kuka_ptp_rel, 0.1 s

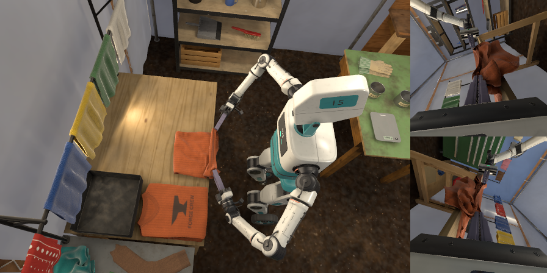R joints 65 65 -120 92 -141 -56 -81, 440 -175 857, 41 91 1, -17 6 98, 2. L joints 57 60 -109 98 -139 -45 -85, 440 107 857, 41 -91 1, 16 6 -99, 2. Torso joints 338. Base. Camera 543 628 2304, -2 -46 -89, -100 -6 6

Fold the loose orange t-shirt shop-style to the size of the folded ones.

R: PTP_REL {A1 -1.64, A2 -1.26, A3 0.50, A4 -1.93, A5 0.51, A6 -1.36, A7 -1.58}
R: GRIP(0.0)
L: PTP_REL {A1 -1.05, A2 -1.37, A3 0.03, A4 -2.41, A5 -0.50, A6 -1.96, A7 -0.85}
L: GRIP(1.1)
